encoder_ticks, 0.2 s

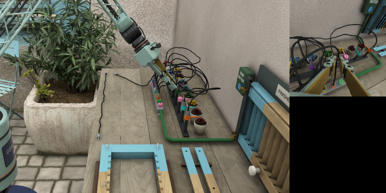R joints -23 36 107 -85 32 122, 929 186 137, 65 -29 -70, -42 -91 -1, 14. Torso joints 38. Base. Camera 659 -1164 756, 9 89 -45, 100 -7 5
1788,2452,3264,1078,2409,3439,14,38,0,0,2048

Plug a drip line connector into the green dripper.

1789,2445,3263,1090,2409,3425,0,38,0,0,2048
